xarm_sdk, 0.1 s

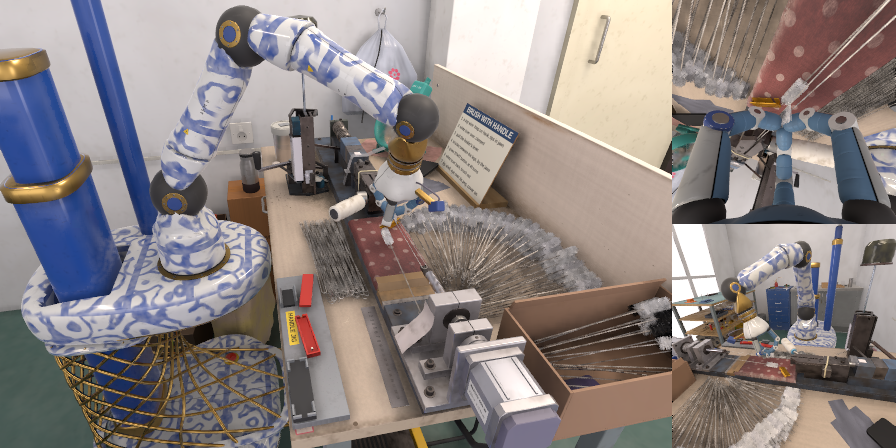R 483 -109 863, 1 39 -92, -100 -1 -2, 3, tips 0 -12 132, 7 4 132, -7 5 131. Camera 239 -818 1294, 15 84 -52, 98 -19 -1
arm.set_servo_cartesian([482.6, -109.2, 863.5, -179.0, 23.1, -89.2])
arm.set_gripper_position(16)
arm.move_thumb(0.0, -11.8, 132.4)
arm.move_index(6.6, 3.9, 132.4)
arm.move_middle(-7.2, 4.5, 131.5)

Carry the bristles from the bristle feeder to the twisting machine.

arm.set_servo_cartesian([482.7, -83.9, 864.4, -178.9, 23.1, -89.2])
arm.set_gripper_position(0)
arm.move_thumb(0.0, -5.8, 128.4)
arm.move_index(3.4, -1.7, 128.4)
arm.move_middle(-7.1, 0.6, 130.4)
